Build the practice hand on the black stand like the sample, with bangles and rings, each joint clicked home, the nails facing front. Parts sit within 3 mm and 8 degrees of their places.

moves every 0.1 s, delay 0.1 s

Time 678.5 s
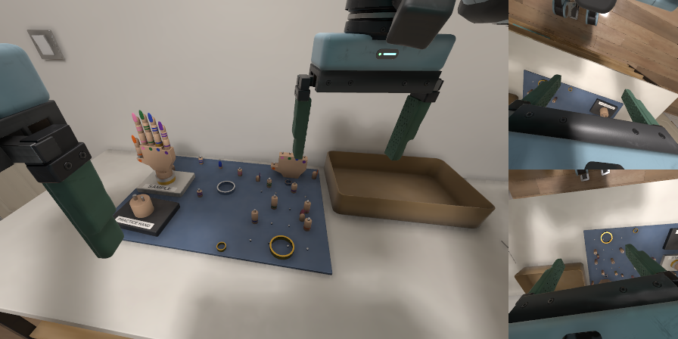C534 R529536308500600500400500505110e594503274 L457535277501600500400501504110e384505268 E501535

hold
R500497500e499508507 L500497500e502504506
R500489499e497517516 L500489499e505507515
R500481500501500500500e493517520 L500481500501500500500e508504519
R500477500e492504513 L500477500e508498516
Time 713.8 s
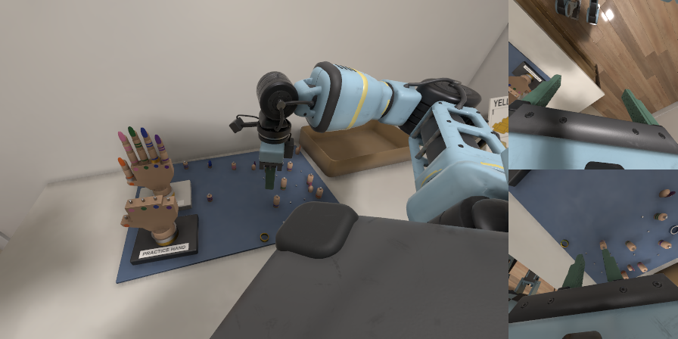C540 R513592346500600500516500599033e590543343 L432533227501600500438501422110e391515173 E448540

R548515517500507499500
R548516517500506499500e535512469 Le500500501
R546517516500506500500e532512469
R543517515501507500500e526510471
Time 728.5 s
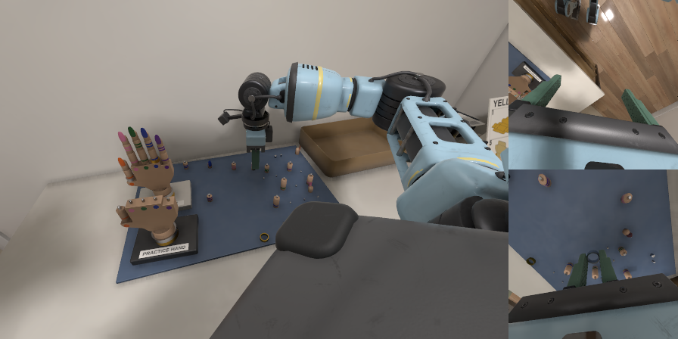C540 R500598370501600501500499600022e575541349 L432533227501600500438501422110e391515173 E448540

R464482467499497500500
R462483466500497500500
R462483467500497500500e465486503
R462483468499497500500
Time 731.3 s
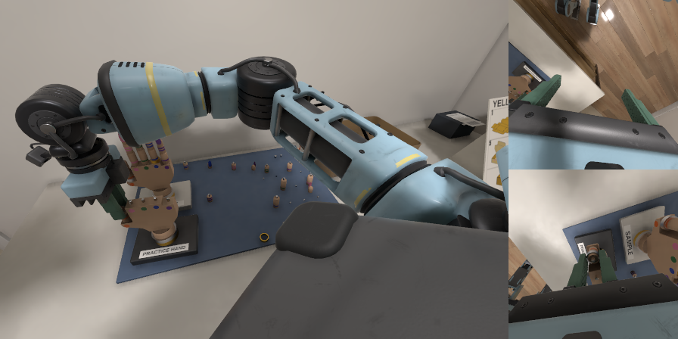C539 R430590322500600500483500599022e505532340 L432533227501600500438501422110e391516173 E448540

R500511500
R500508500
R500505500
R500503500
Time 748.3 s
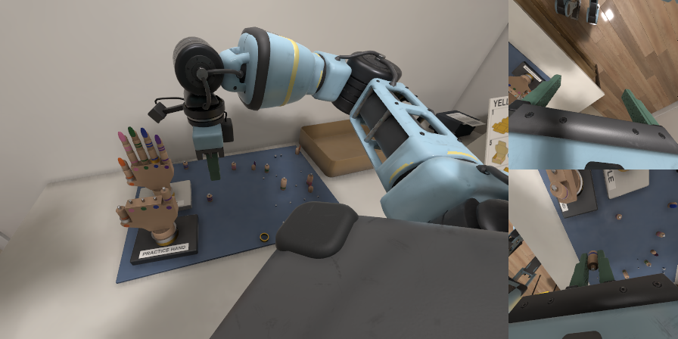C540 R476575335500600500483500599017e550533353 L432533227501600500438501422110e391515173 E448540

R452490481
R454496482
R462503485e463495489
R473508489
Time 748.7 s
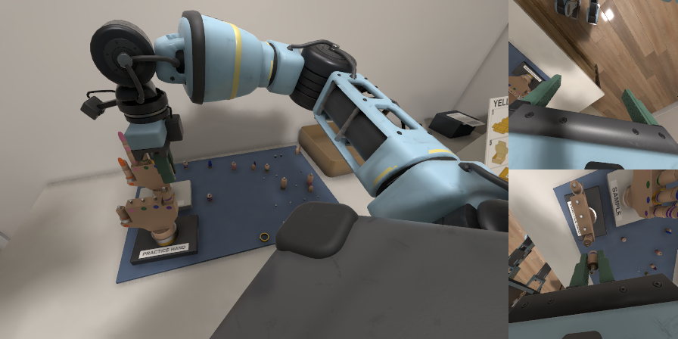C540 R456571328500600500483500599017e528529350 L432533227501600500438501422110e391515173 E448540

R487506495
R496503499
R500500501500500500500
hold
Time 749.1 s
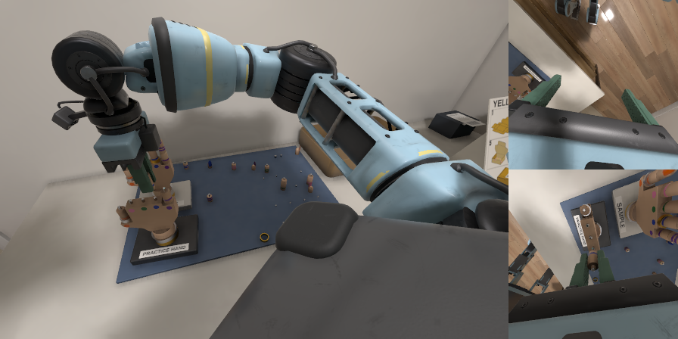C540 R448573325500600500483500599017e521529347 L432533227501600500438501422110e391515173 E448540

R500502500
R500509500
R500516500
R501516500
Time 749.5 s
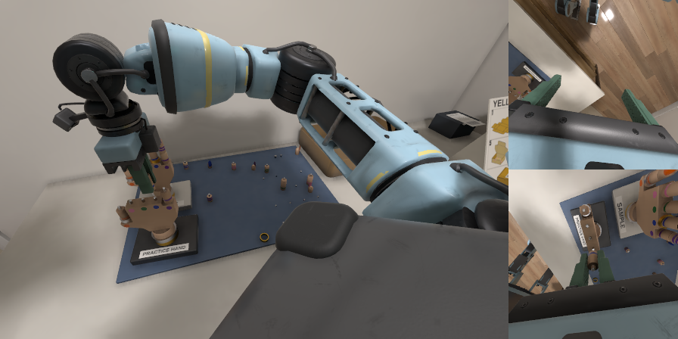C539 R448575325500600500483500599017e521529348 L432533227501600500438501422110e391515173 E448540

R501512500
R501506500
R501503500
R500502501
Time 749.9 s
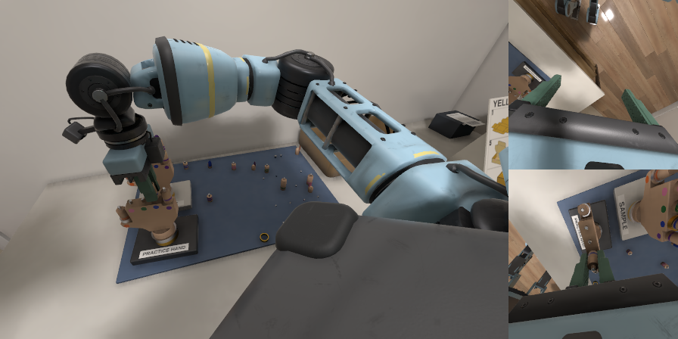C540 R448580325500600500483500599017e522532348 L432533227501600500438501422110e391515173 E448540

hold
R499502501
R498503500
R499503499
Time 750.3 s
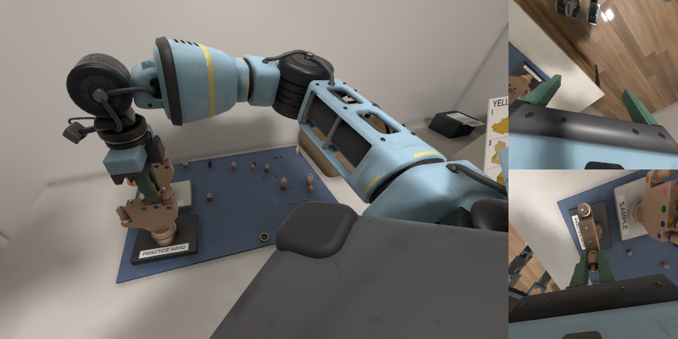C539 R448580325500600500483500599017e521532348 L432533227501600500438501422110e391515173 E448540

R501504498
R501507499
R500510500
R500510501
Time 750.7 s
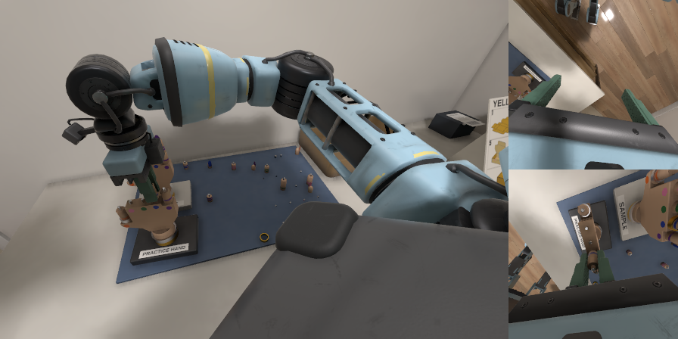C539 R448580325500600500483500599017e521532348 L432533227501600500438501422110e391515173 E448540

hold
R500509500
hold
R500510500
R500514500
R500519500
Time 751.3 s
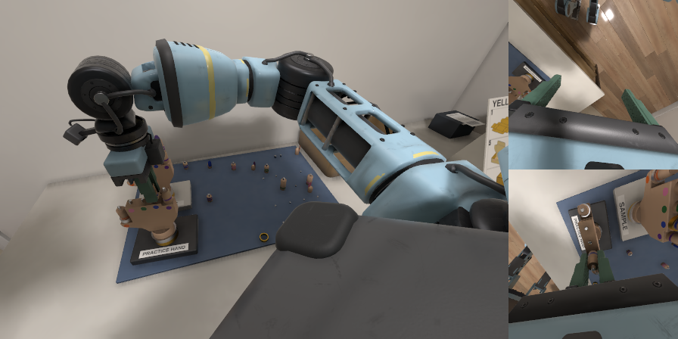C539 R448581325500600500483500599017e521532349 L432533227501600500438501422110e391516173 E448540

R500519500
R500514500
R500507500
R500501500
R500499500
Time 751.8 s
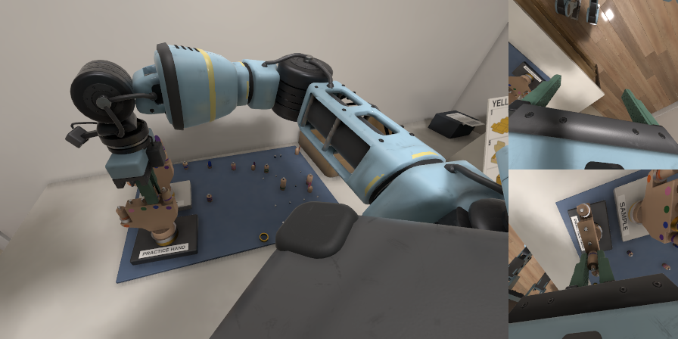C539 R448582325500600500483500599017e521533349 L432533227501600500438501422110e391516173 E448540

hold
hold
R500499500500500500518
hold
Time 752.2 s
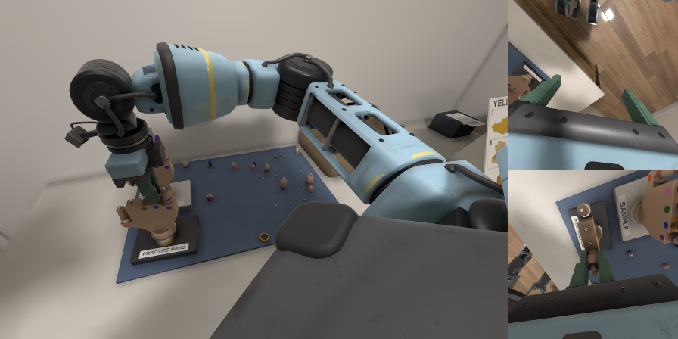C540 R448582325500600500483500599017e522533348 L432533227501600500438501422110e391515173 E448540

hold
hold
R500493500
R500480500
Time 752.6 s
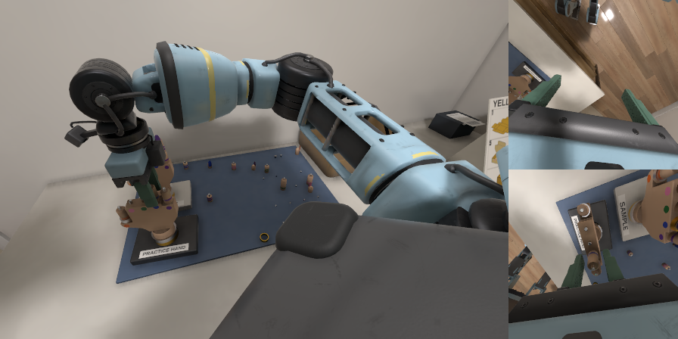C540 R448581325500600500483500599035e522533348 L432533227501600500438501422110e391515173 E448540

R507474500
R519477500e517486503
R533491500e529495508
R542510500e537507511
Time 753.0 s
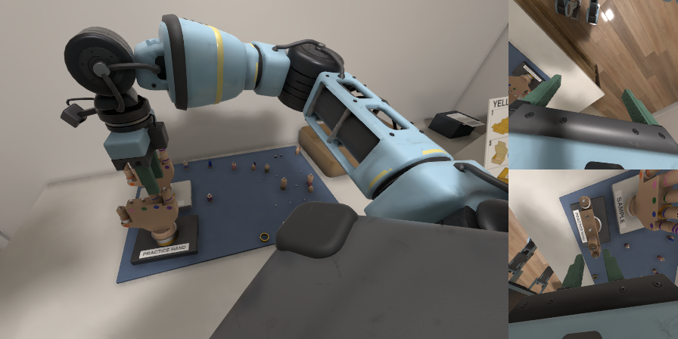C539 R454572325500600500483500599035e525529349 L432533227501600500438501422110e391516173 E448540

R546523501e542513511
R547527501
R546528500
R545529500
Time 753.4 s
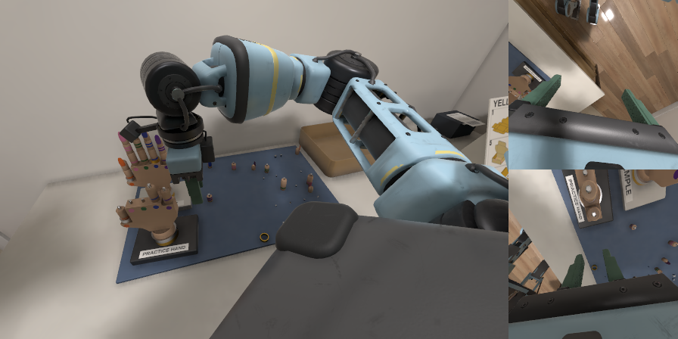C540 R474581325500600500483500599035e543533352 L432533227501600500438501422110e391515173 E448540

R544530500
R544531500
R542530500
R540530500
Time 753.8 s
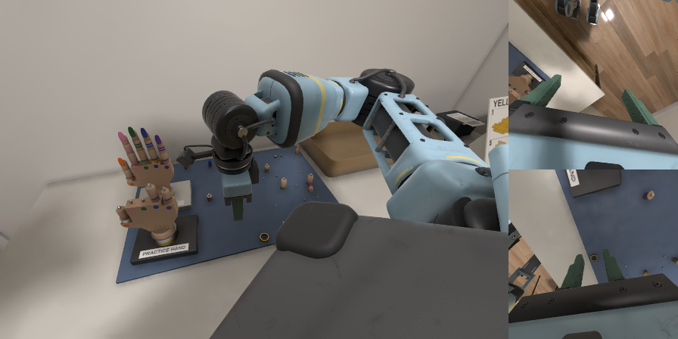C540 R493594324500600500483500599035e562540352 L432533227501600500438501422110e391515173 E448540

R534529500
R525526500
R514518500
R506509500
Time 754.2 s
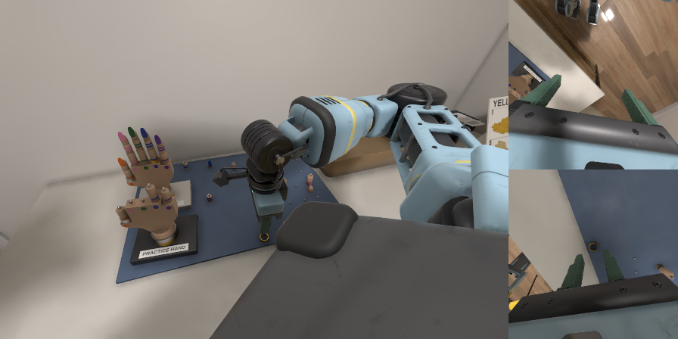C540 R506605324500600500483500599035e578545348 L432533227501600500438501422110e391515173 E448540

hold
hold
R500512501
R500524501
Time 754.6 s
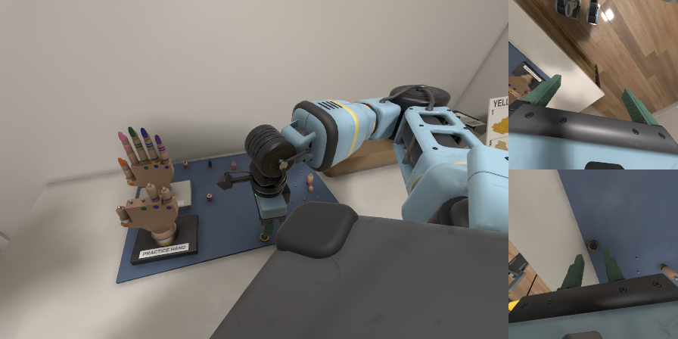C540 R507607324500600500483500599035e580546347 L432533227501600500438501422110e391515173 E448540

R500528500
R500524500e496504501
R500517500e497501501
R499510500
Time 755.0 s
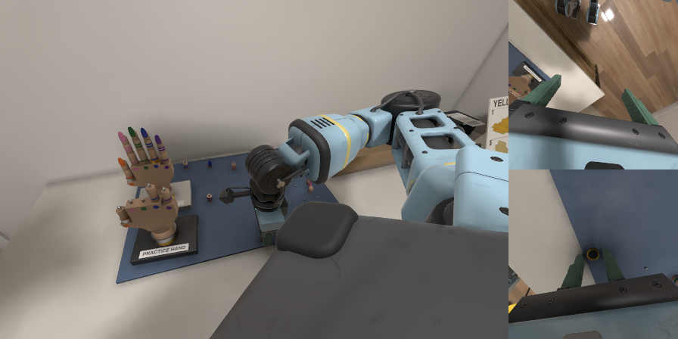C540 R507618324500600500483500599035e579549348 L432533227501600500438501422110e391515173 E448540

R500505500
hold
hold
R500500500500500500465
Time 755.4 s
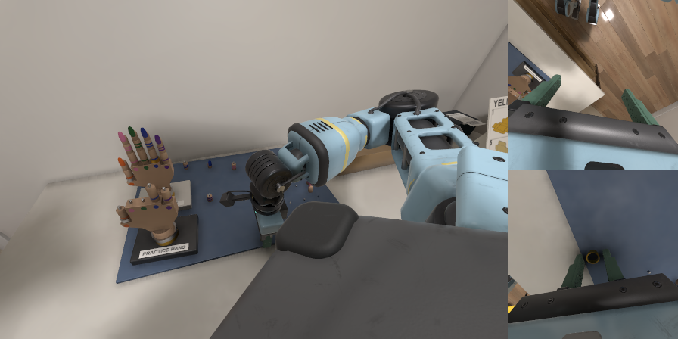C540 R507620324500600500483500599035e578549348 L432533227501600500438501422110e391515173 E448540

hold
hold
hold
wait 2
R497486500
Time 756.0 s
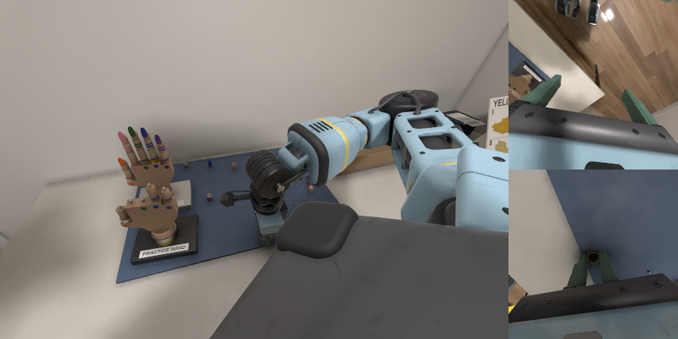C540 R507620324500600500483500599022e578549348 L432533227501600500438501422110e391515173 E448540

R493472500
R485462499
R477457500
R470456500
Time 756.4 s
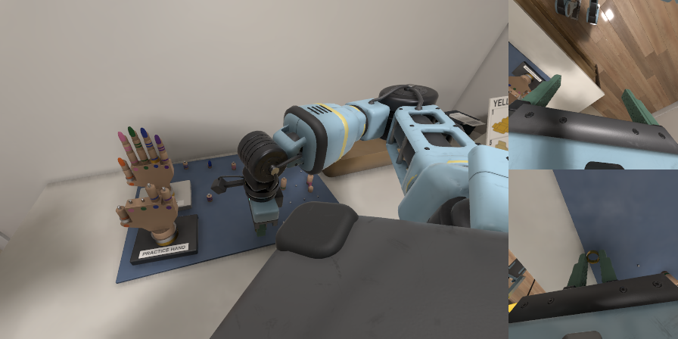C539 R502607324500600500483500599022e576546349 L432533227501600500438501422110e391515173 E448540

R467458500e464482508
R464459500e461480506
R462460500e459481505
R460463500e456481500
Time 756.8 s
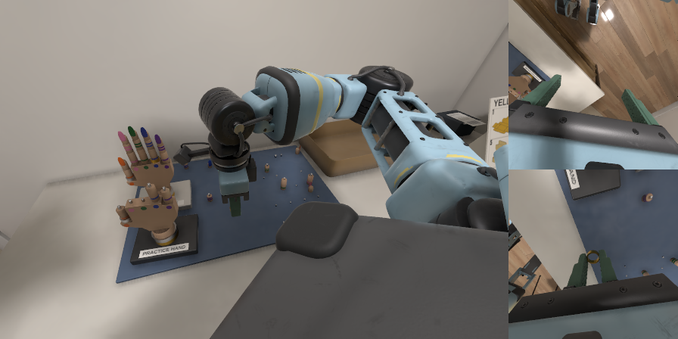C540 R487589324500600500483500599022e561539352 L432533227501600500438501422110e391515173 E448540

R458466500
R456468500
R455471500
R454476500
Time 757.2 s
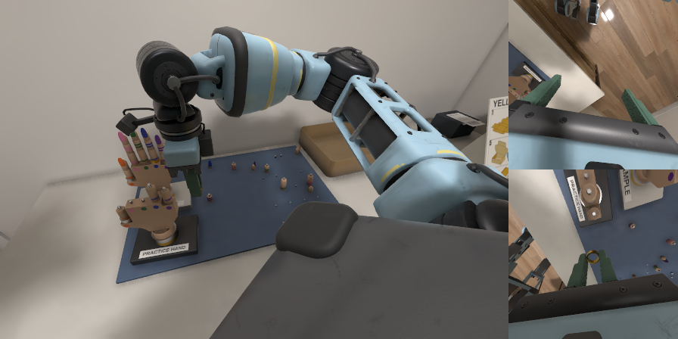C540 R469574325501600499483501599022e542532352 L432533227501600500438501422110e391515173 E448540

R454482500
R461493499
R472502500
R485505501e487498495
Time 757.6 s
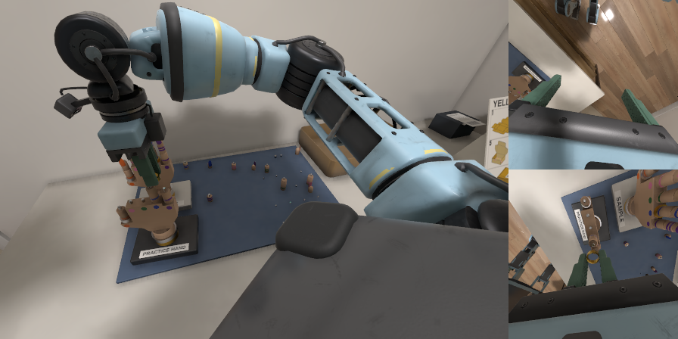C539 R451569325501600500483501599022e524527348 L432533227501600500438501422110e392515173 E448540

hold
hold
hold
hold
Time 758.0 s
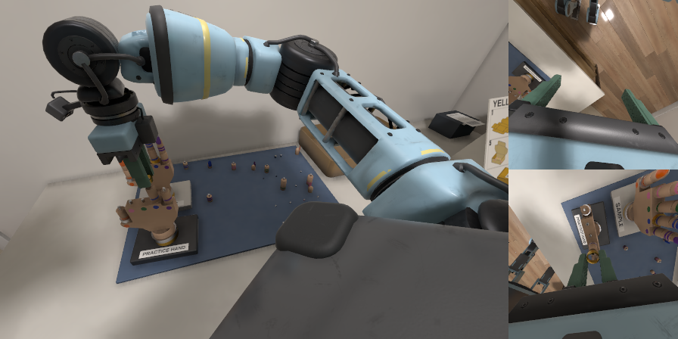C540 R448570325500600500483500599022e521527347 L432533227501600500438501422110e391515173 E448540

hold
R500506500
R500511500
R501512500
R500509500
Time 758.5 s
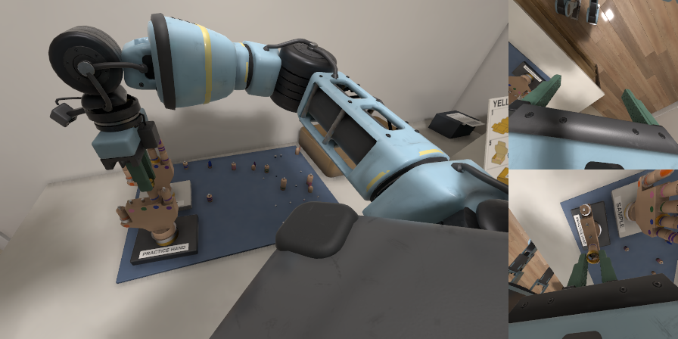C540 R448573325500600500483500599022e521528347 L432533227501600500438501422110e391515173 E448540

R500509500
R500511500
R500515500
R500517500
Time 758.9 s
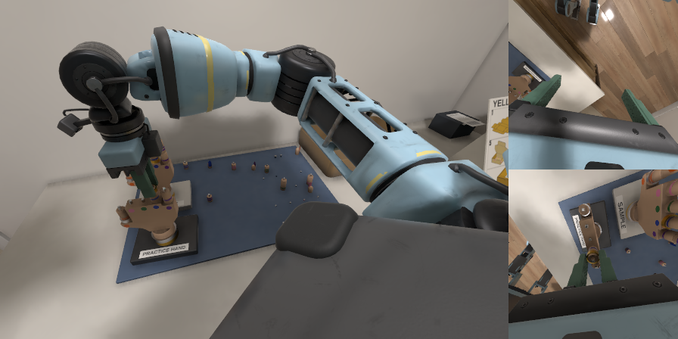C539 R448577325500600500483500599022e521530348 L432533227501600500438501422110e391515173 E448540

R500514500
R500509500
R500505500
R500503500
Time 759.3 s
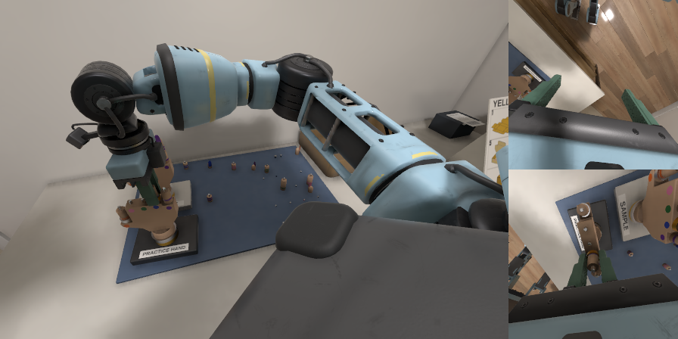C540 R448582325500600500483500599022e522533348 L432533227501600500438501422110e391515173 E448540

R500502500
hold
hold
R500500500500500500518
hold
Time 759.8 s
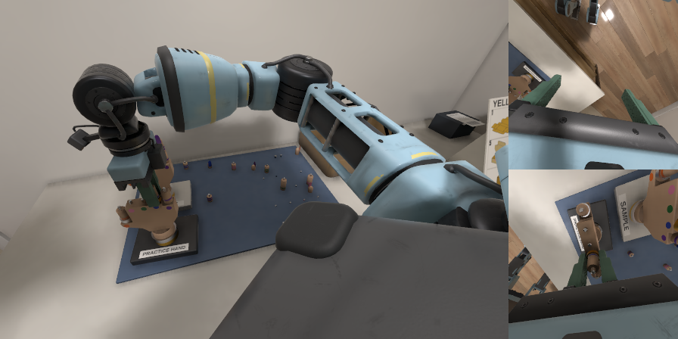C540 R448583325500600500483500599022e522534348 L432533227501600500438501422110e391515173 E448540

hold
hold
R500492500
R500479500
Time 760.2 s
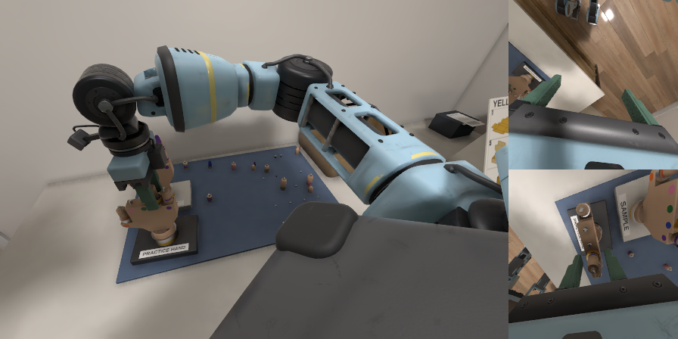C540 R448583325500600500483500599040e522534348 L432533227501600500438501422110e391515173 E448540

R505470503
R515470509
R527482517e528492507
R538499523e541502511
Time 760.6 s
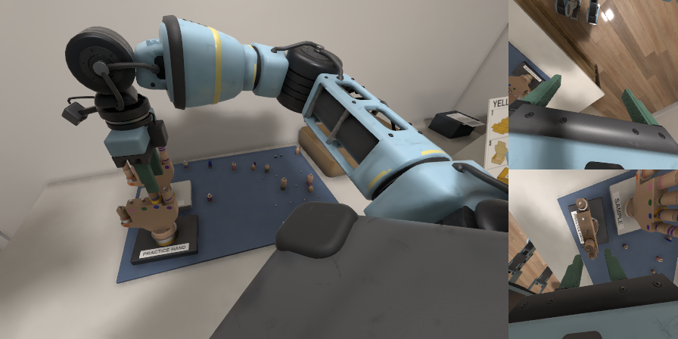C539 R453571328500600500483500599040e524529349 L432533227501600500438501422110e391515173 E448540

R544512526500500500493e546509511
R546518527
R545520527
R544521526
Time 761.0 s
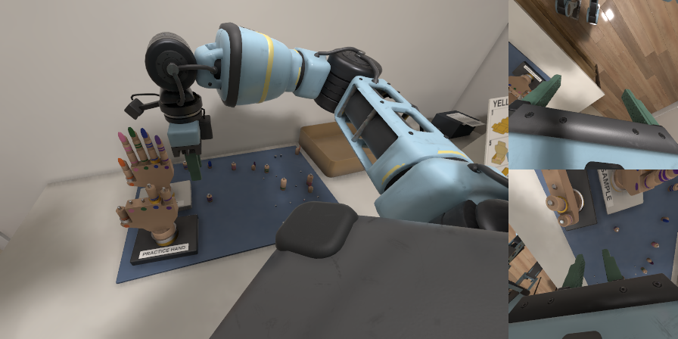C540 R471576338500600500483500599033e544532353 L432533227501600500438501422110e391515173 E448540

R544520526
R544521526
R544522526
R543522526
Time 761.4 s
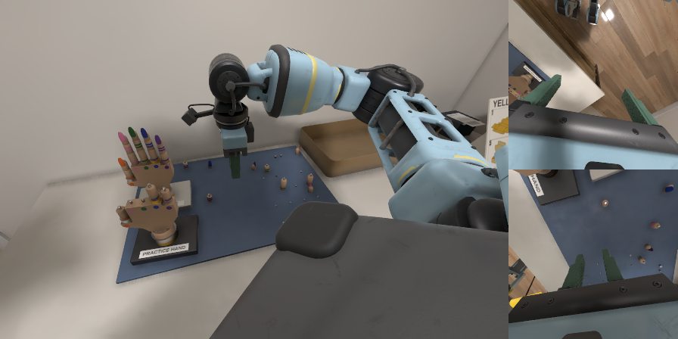C540 R491585349500600500483500599033e565539352 L432533227501600500438501422110e391516173 E448540

R543523526
R543524526
R541524525
R540524524
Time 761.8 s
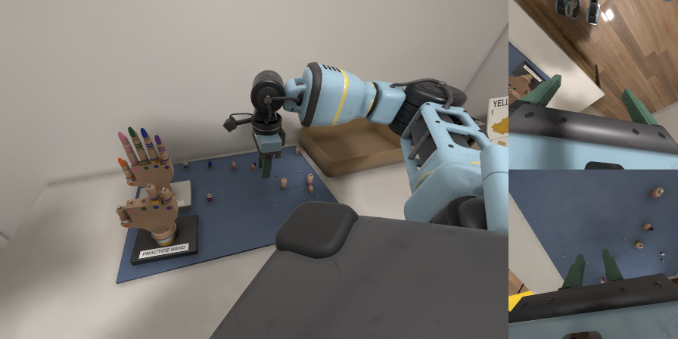C540 R510595360500600500483500599033e584544346 L432533227501600500438501422110e391515173 E448540

R534523521
R526522516
R516516510
R506507504
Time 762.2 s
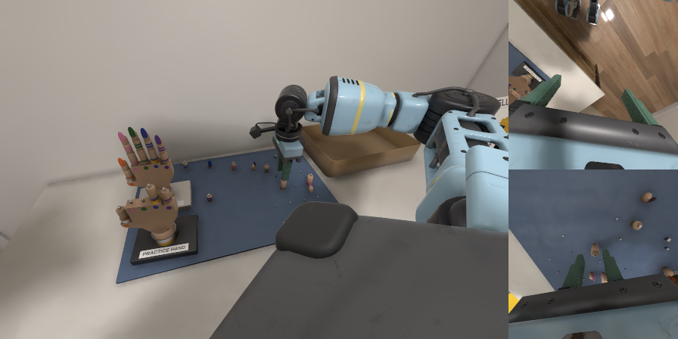C540 R524605368500600500483500599033e595545340 L432533227501600500438501422110e391515173 E448540

R501501501
hold
hold
R500512500
R500525500
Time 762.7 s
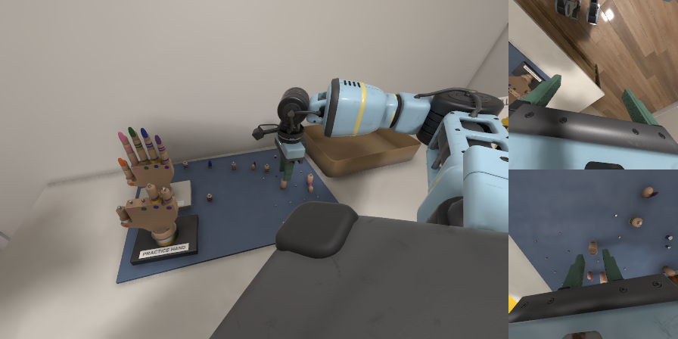C540 R525606368500600500483500599033e596546339 L432533227501600500438501422110e391515173 E448540

R500528499
R499522500
R499516500
R500510500
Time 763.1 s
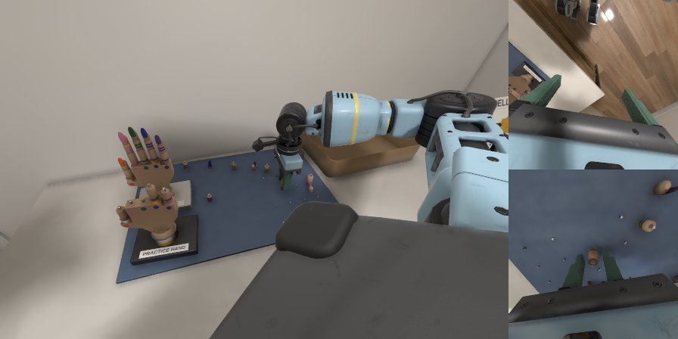C540 R525616368500600500483500599033e595547340 L432533227501600500438501422110e391515173 E448540

hold
R500501500
R500500500500500500467
hold
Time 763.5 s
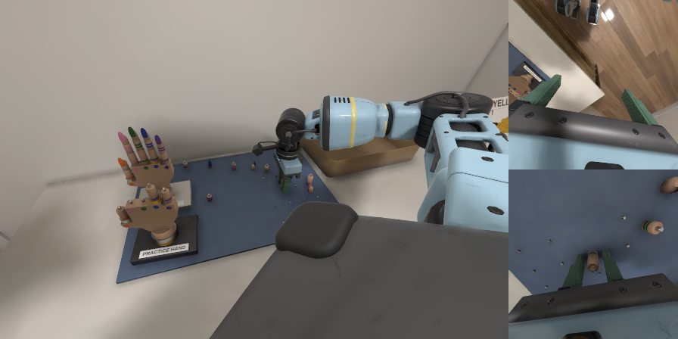C540 R525619368500600500483500599033e594547340 L432533227501600500438501422110e391515173 E448540

hold
hold
hold
hold
R498486499
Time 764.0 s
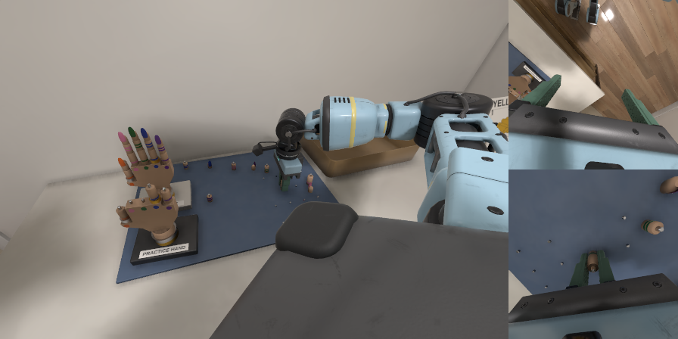C540 R525619368500600500483500599017e594547340 L432533227501600500438501422110e391515173 E448540

R494472497
R485464491
R475461486
R469461482
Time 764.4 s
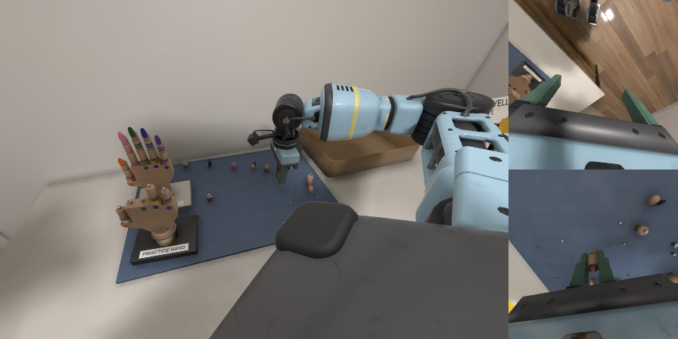C539 R520607366500600500483500599017e593546340 L432533227501600500438501422110e391515173 E448540

R465464480e472491515 Le500500499
R462467478e467488515
R461467478e463487515
R460470477e460488513
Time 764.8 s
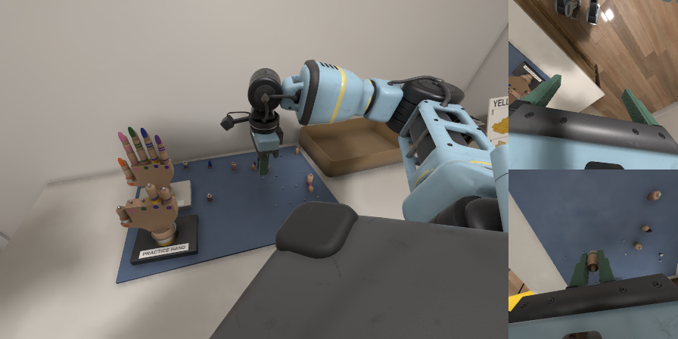C540 R504591357500600500483500599017e582543346 L432533227501600500438501422110e391515173 E448540

R460471477e458488511
R459472477e456484508
R458474477
R458475476
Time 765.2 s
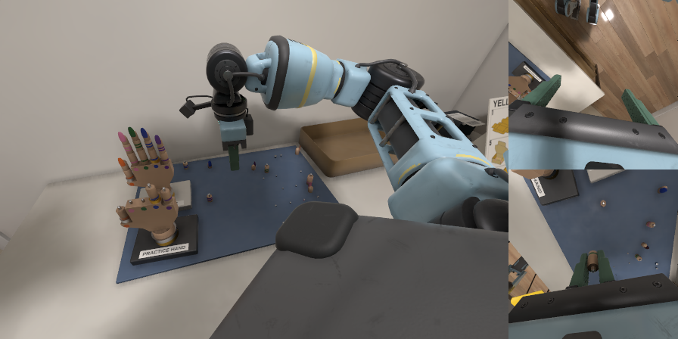C540 R486579348500600500483500599017e565537352 L432533227501600500438501422110e391515173 E448540

R457476475
R457477475
R456480475
R455483475e450484489
